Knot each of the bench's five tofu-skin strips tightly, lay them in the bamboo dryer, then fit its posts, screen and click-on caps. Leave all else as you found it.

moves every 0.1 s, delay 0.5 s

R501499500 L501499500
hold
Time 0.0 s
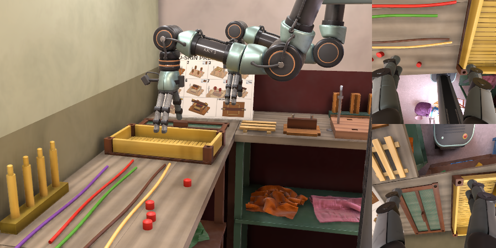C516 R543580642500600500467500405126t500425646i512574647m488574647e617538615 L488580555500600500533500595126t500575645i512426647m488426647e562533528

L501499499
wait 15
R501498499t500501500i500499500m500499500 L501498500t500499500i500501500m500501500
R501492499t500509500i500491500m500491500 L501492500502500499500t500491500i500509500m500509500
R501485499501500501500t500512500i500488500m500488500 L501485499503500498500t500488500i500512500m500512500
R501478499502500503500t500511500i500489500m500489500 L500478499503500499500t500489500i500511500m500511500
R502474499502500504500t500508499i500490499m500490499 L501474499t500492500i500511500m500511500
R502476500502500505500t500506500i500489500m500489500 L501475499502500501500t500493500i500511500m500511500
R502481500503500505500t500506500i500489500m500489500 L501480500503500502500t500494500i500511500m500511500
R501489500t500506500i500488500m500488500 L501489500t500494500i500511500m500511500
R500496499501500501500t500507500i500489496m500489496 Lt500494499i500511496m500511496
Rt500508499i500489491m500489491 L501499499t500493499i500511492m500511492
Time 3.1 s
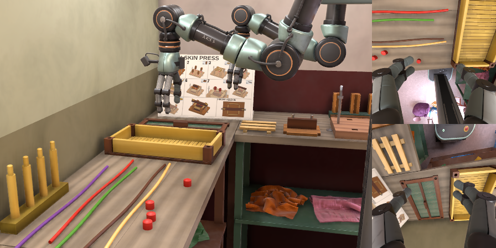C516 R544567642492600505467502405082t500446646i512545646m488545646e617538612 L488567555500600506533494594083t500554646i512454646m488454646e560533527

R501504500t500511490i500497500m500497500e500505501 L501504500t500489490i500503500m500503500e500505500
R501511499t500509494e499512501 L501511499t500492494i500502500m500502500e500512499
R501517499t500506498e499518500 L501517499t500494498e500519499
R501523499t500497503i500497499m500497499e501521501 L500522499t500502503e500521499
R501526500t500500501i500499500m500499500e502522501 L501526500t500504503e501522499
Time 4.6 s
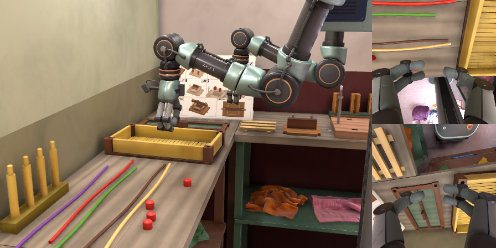C516 R543587642492600504467502405032t500474629i512524630m488524630e618555611 L488587555500600506533494594032t500525629i512476631m488476631e561551527

R501506499e497513501 L500506500e498513501
hold
hold
hold
hold
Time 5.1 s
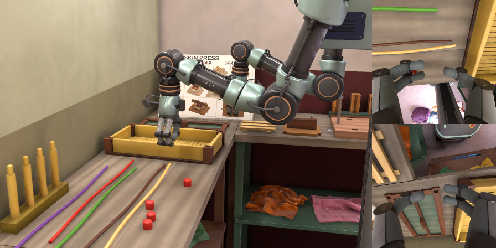C516 R544598642492600505467502405032t500475629i512524630m488524630e618567612 L488598555500600506533494594032t500525629i512476631m488476631e561562527

L500500496500516502500
L500501492500531503500
L499502489501538504500
L498502487501538504500
L498502484500539504500
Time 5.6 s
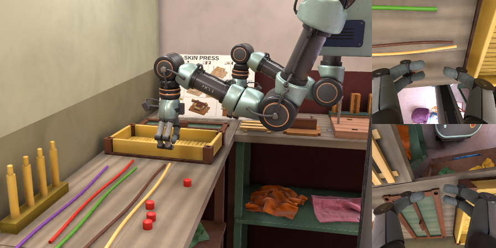C516 R544599642492600504467502405032t500475629i512524630m488524630e617570611 L488599555500600506533494594032t500525629i512476631m488476631e560565527

L498503482500538504500
L497503480500538504500
L496503479500538504500
L496504477500539504500
L496504477500539504500
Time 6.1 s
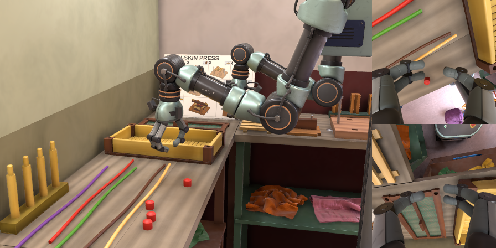C516 R544599642492600505467502405032t500475629i512524630m488524630e617570611 L487600551498600508574497567032t500525629i512476631m488476631e560566522

L496504477500539504500
L496504477500538504500
L496504477500538504500
L496503478500538504500
L496503478500538505500
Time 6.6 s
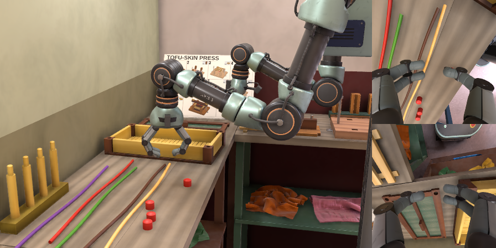C516 R544599642492600505467502405032t500475629i512524630m488524630e617570611 L485602540496599509600503503032t500525629i512476631m488476631e559567510

L496503477500538505500
L497504477499537506500
L497504478499538506500
L497503478499538506500
L496503478499538506500
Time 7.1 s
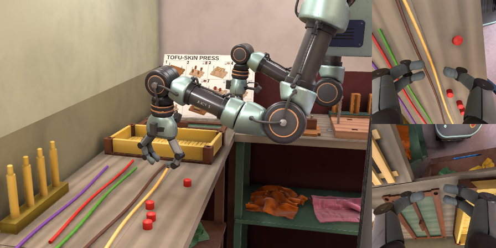C516 R544599642492600505467502405032t500475629i512524630m488524630e617570611 L483605528497599512577510437032t500525629i512476631m488476631e557566494

L496504478500537506500
L496504478500539506500
L496503478499539507500
L497503479499538507500
L498503482499537506500
